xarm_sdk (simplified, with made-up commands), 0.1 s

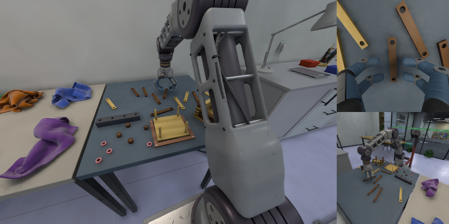R 951 -47 30, 0 1 -100, 46 89 0, 44, tips 19 -33 133, 18 27 130, -18 28 130, -18 -27 130. Base. Head -20 39. Camera 330 161 375, 73 -27 -63, -34 -94 0
arm.set_servo_cartesian([951.2, -46.9, 30.4, 179.8, -0.3, 152.3])
arm.set_gripper_position(297)
arm.move_thumb(18.7, -33.0, 133.5)
arm.move_index(18.4, 27.0, 130.3)
arm.move_middle(-18.4, 28.0, 130.5)
arm.move_ring(-18.4, -27.0, 130.4)
base.move(0.0, 0.0, 0.0)
head.move(-20.1, 38.9)

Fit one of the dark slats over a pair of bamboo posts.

arm.set_servo_cartesian([951.9, -47.4, 24.3, 179.8, 0.0, 152.9])
arm.set_gripper_position(199)
arm.move_thumb(18.7, -23.7, 129.6)
arm.move_index(18.4, 14.9, 125.2)
arm.move_middle(-18.4, 14.4, 125.4)
arm.move_ring(-18.4, -14.8, 125.3)
base.move(0.1, 0.0, 0.0)
